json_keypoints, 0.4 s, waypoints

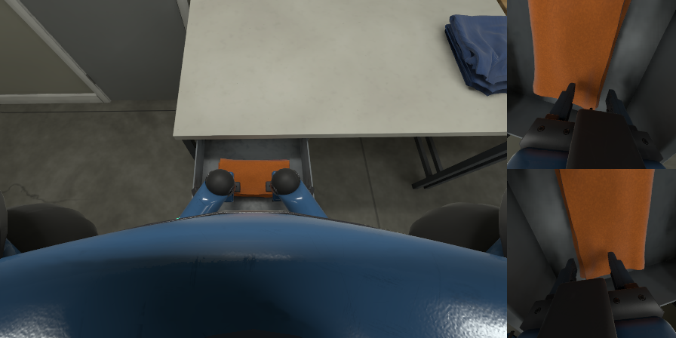R 313 -85 735, 20 0 -98, 98 2 20, 60. L 310 88 735, 19 0 -98, -98 -1 -19, 60. Base. Head 0 69. Camera 86 0 1525, 36 0 -93, 0 -100 0
{"right": {"points": [289.5, -85.7, 852.8, 273.7, -86.1, 727.3, 352.4, -84.8, 743.0]}, "left": {"points": [287.0, 88.1, 852.3, 271.1, 87.3, 726.9, 349.2, 88.0, 742.3]}, "base": [0.0, 0.0, 0.000], "head": [-0.002, 1.201]}

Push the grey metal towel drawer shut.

{"right": {"points": [290.8, -86.5, 853.1, 272.2, -86.5, 727.9, 351.3, -85.4, 741.9]}, "left": {"points": [289.8, 88.0, 852.8, 271.2, 87.2, 727.8, 349.6, 87.8, 741.4]}, "base": [0.0, -0.1, 0.000]}
